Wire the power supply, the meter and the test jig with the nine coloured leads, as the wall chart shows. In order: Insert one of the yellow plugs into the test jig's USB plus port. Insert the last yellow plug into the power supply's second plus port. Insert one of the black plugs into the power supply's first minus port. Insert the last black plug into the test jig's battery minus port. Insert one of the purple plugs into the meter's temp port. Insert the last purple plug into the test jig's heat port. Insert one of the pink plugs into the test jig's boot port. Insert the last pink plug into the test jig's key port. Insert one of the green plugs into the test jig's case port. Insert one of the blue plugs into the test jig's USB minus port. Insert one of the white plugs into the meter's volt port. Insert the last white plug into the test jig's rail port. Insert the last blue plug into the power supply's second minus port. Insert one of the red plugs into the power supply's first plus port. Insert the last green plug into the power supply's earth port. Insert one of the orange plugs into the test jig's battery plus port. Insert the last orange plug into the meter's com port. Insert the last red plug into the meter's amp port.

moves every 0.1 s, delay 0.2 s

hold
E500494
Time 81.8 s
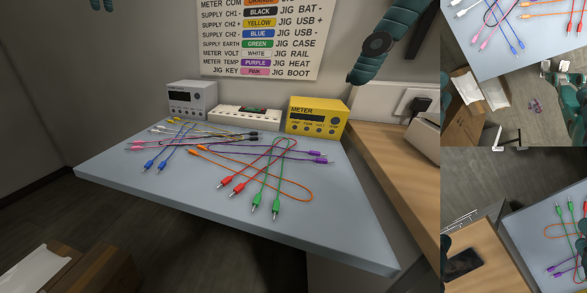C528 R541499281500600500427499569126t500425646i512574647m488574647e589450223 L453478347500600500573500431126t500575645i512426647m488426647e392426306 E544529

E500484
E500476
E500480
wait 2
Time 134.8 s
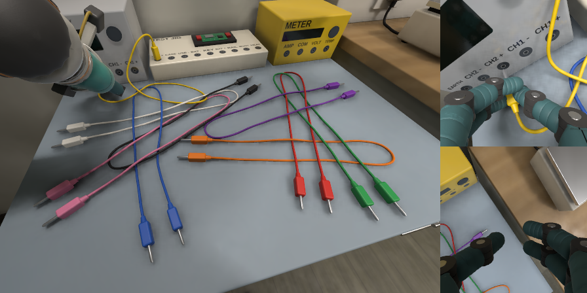C551 R577498345526594523594481472019t500482645i512518647m488517647e620455286 L439548332467564570584554490000t500508645i512501642m488487647e417450275 E485552

L498500505
L498500504
L499499504t500486493i500503498m500521490
Lt500482491i500506497m500524488
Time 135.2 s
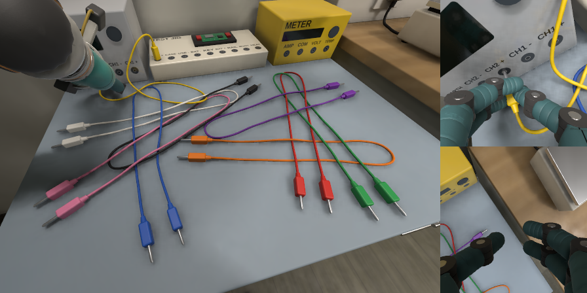C551 R577498345526594523594481472019t500482645i512518647m488517647e619455286 L438548334468564570584554490000t500508645i512501642m488487647e417450275 E485552

Lt500479488i500508495m500526486
Lt500477486i500510494m500529484
Lt500470479i500513492m500529485
L498500504i500513492
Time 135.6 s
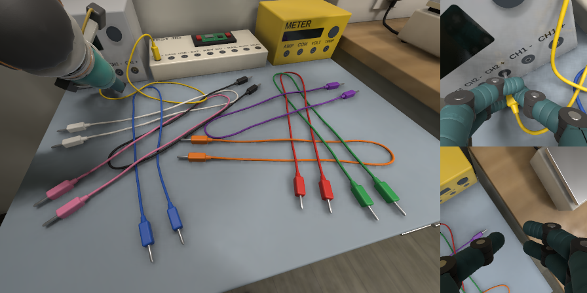C551 R577498345526594523594481472019t500482645i512518647m488517647e619455286 L438548335468564570584554489000t500507645i512502642m488487647e417450275 E485552

L497500507
L497500509
L497499511t500472481m500531484
L497500510
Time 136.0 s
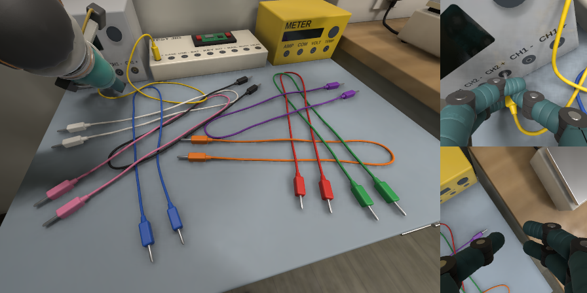C551 R577498345526594523594481472019t500482645i512518647m488517647e619455286 L438548335468564569584554489000t500505643i512504641m488486648e417450275 E485552

L496499511
L496499512
L495499514
L495499514
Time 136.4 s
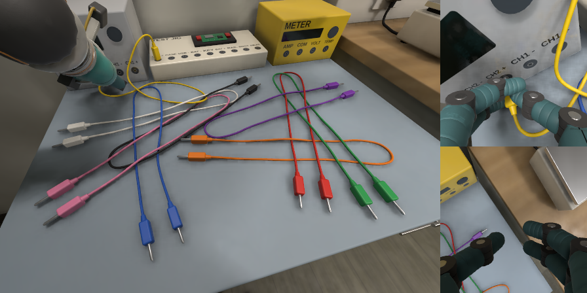C551 R577498345526594523594481472019t500482645i512518647m488517647e619455286 L438548337467565569584553489000t500505643i512504641m488486647e418450275 E485552

L495498513
L496499510
hold
hold
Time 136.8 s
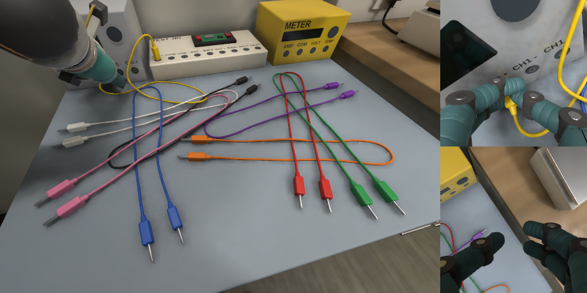C551 R577498345526594523594481472019t500482645i512518647m488517647e619455286 L437548338467565569584553489000t500505643i512504641m488486647e418450275 E485552

L498499503
L499499497
L499499497
hold
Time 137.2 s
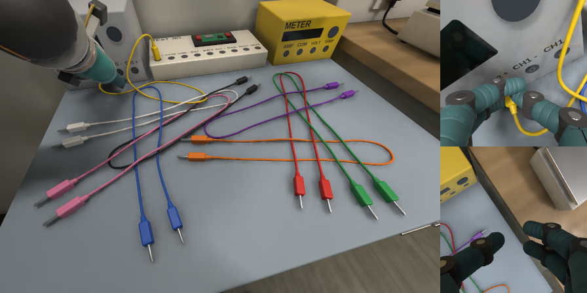C551 R577498345526594523594481472019t500482645i512518647m488517647e619455286 L437548338467564569584554490000t500505643i512504641m488486648e418450275 E485552

L500499498
hold
L500500500
hold
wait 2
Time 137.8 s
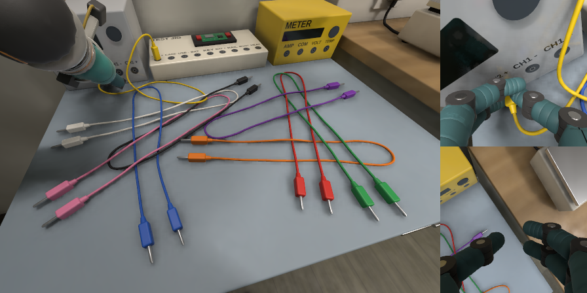C551 R577498345526594523594481472019t500482645i512518647m488517647e620455286 L438548337468564570584554490000t500505643i512504641m488486648e417450275 E485552

R500498500 L500500500
hold
hold
Lt500473481i500511493
Lt500475483m500530485
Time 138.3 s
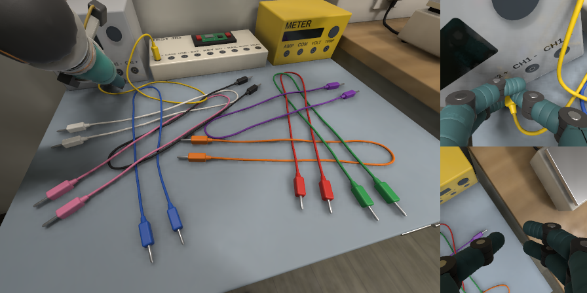C551 R577498345526594523594481472019t500482645i512518647m488517647e619455286 L438548337467564570584554490000t500505643i512504641m488486648e417450275 E485552

Lt500488493i500504497m500515494
Lt500502500i500498500m500500501
Lt500504500i500496500m500499500
Lt500504500i500495501m500497500
Lt500505499i500494501m500496499
Lt500509501i500486504m500494499
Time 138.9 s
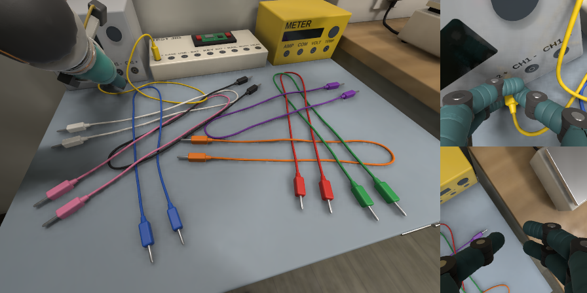C551 R577498345526594523594481472019t500482645i512518647m488517647e619455286 L438548337468564570584554490000t500508644i512502640m488485649e417450275 E485552

Lt500508501i500486504m500498499
Lt500506502i500487504m500500499
Lm500502499
Li500493503
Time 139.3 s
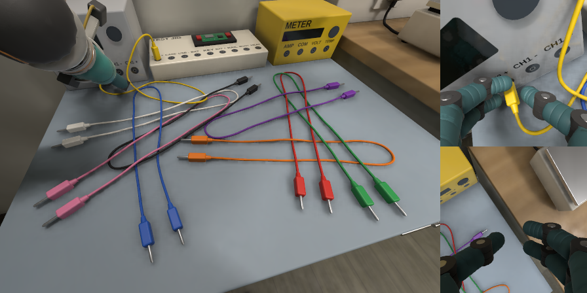C551 R577498345526594523594481472019t500482645i512518647m488517647e619455286 L437548337468564570584554490015t500517644i512489644m488480647e417450275 E485552

Li500493503
Li500493503m500501500
L501493496i500492503
L504484489t500499500
L513474485498504499500
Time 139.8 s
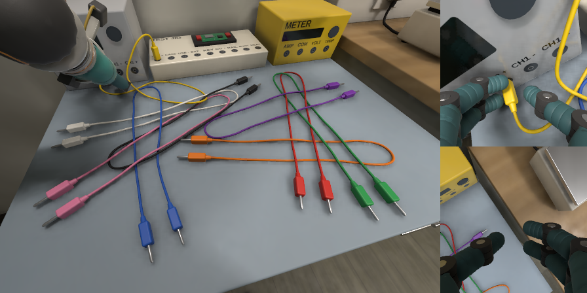C551 R577498345526594523594481472019t500482645i512518647m488517647e619455286 L438548337468564570584554489018t500519645i512486646m488482647e417450275 E485552

L524466485495510497500i500501499
L537465490493515495500i500503499e501461491
L548473498492518495500e509467495
R500501500 L555483503493520495500e514480499
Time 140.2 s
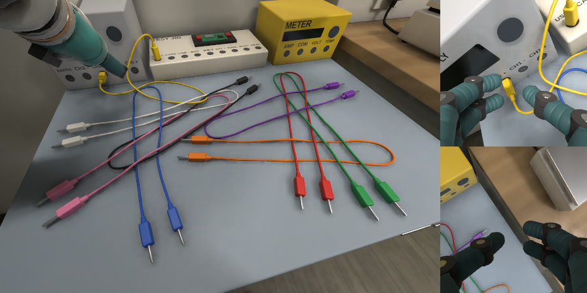C551 R577498345526594523594481472019t500482645i512518647m488517647e620455286 L445535331476568570584551479019t500518645i512480647m488483647e416440273 E485552

L558491505494520494500e516490503
L560494505496520494500e518496505
L560499504497519494500e519503507
L559500504499519493500e519507508
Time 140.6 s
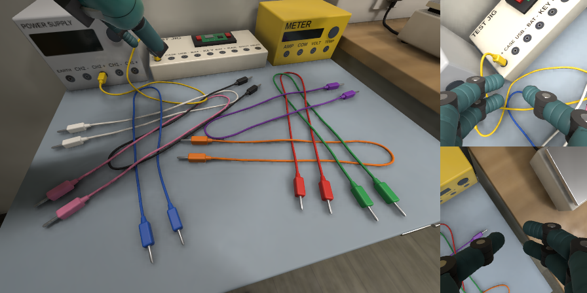C551 R577498345526594522594481472019t500482645i512518647m488517647e619455286 L469529332501575566577541451018t500518645i512482647m488483647e421431272 E485552

L560502505500520493500
L558508505501520493500
L555514505503521492500
L545523503504519492500e498550508
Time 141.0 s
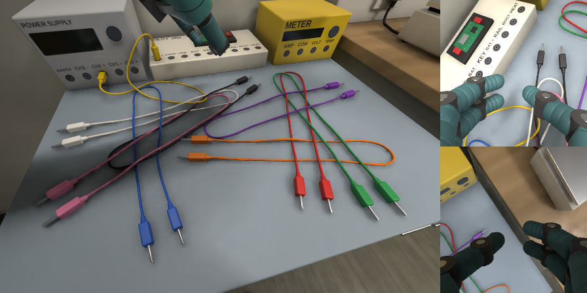C551 R577498345526594522594481472019t500482645i512518647m488517647e619455286 L496530334527575560563534430018t500518645i512482647m488483647e430433276 E485552

L531531503504516493500e489561505
L517531503503511495500e487557500
L506528501502506497500e489545498
L500516501e492527497
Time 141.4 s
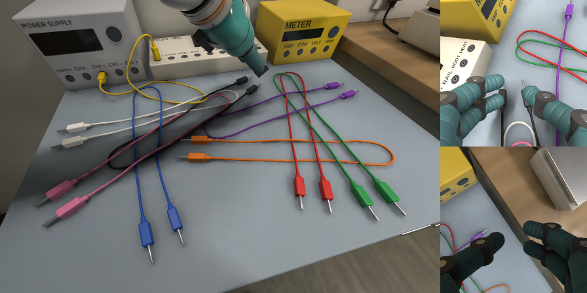C551 R577498345526594522594481472019t500482645i512518647m488517647e619455286 L514540335549569553546531417018t500518645i512482647m488483647e431452279 E485552

hold
L499501501
hold
hold
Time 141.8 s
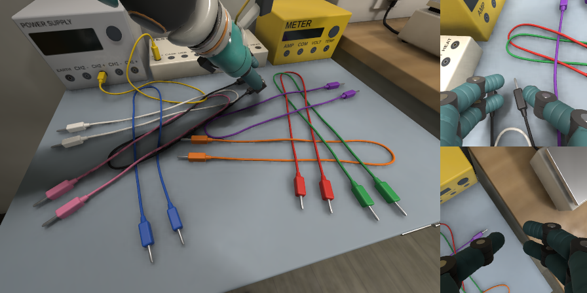C551 R577498345526594523594481472019t500482645i512518647m488517647e620455286 L515546335552567553544532416018t500518645i512482647m488483647e428464278 E485552

hold
hold
L499503499
L500505499
L500506499500501500500e498509498
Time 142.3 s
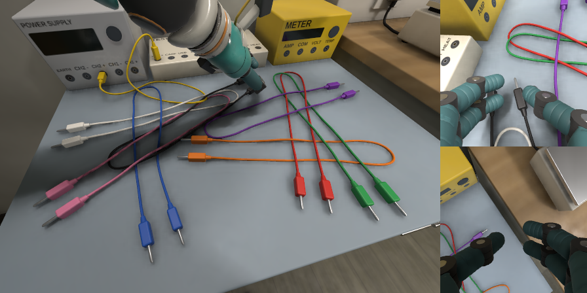C551 R577498345526594523594481472019t500482645i512518647m488517647e619455286 L515546335553567553544532416018t500518645i512482647m488483647e428465278 E485552

L500506499e498509498
L499506499e498509498
L501506499e499509499
L500505500e498509499
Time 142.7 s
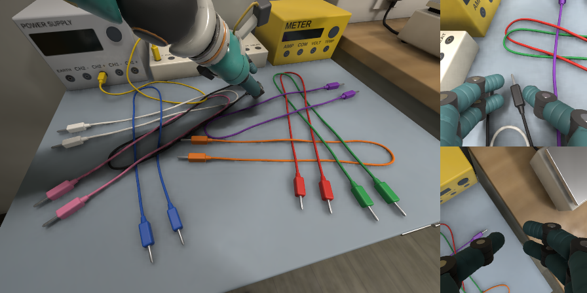C551 R577498345526594523594481472019t500482645i512518647m488517647e619455286 L515549334553567552543531416018t500518645i512482647m488483647e428468277 E485552

L500506500e498509498
L499505501e498509498
L500505500e498509497
L500506499e498510498
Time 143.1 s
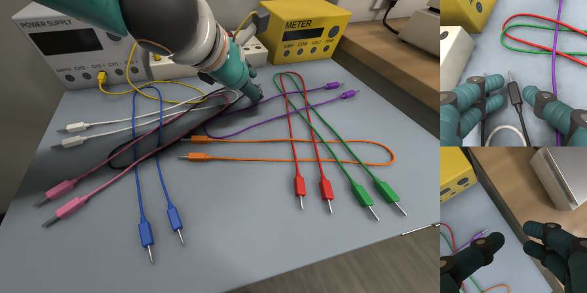C551 R577498345526594523594481472019t500482645i512518647m488517647e619455286 L515551334553567552543532416018t500518645i512482647m488483647e427471277 E485552

L500505500e498509498
L499507500e498510497
L499499501t500502501e501496501
Le502493502
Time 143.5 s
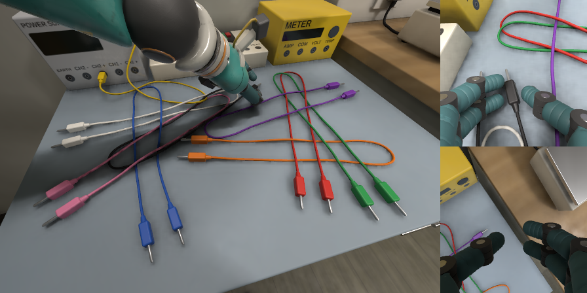C551 R577498345526594523594481472019t500482645i512518647m488517647e619455286 L516552334554566552543531415016t500516644i512482647m488483647e426475276 E485552

Lt500503501
Lt500501500
hold
hold
L500501499t500496500i500506500m500505500
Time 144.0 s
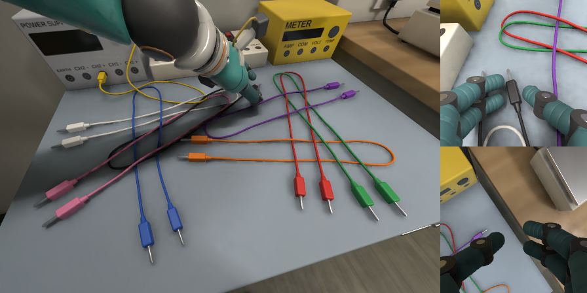C551 R577498345526594522594481472019t500482645i512518647m488517647e619455286 L516552334553567552543531416018t500518645i512482647m488483647e426474276 E485552

L501502499e499505499
L500503499t500496500i500506500m500505500e498507498
Lt500496501i500506500m500505500e498507498
L499502501500500501500t500496501i500506500m500505500
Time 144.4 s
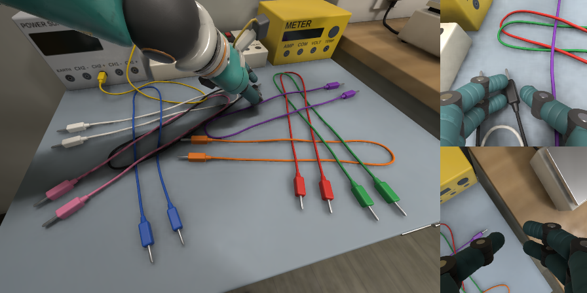C551 R577498345526594523594481472019t500482645i512518647m488517647e619455286 L516552334553567552543531415010t500514645i512487647m488486647e426475276 E485552

Lt500501501i500506500m500501500
Lt500495498i500505498m500506498
Lt500482491i500513493m500516493
Lt500472482i500520487m500524487
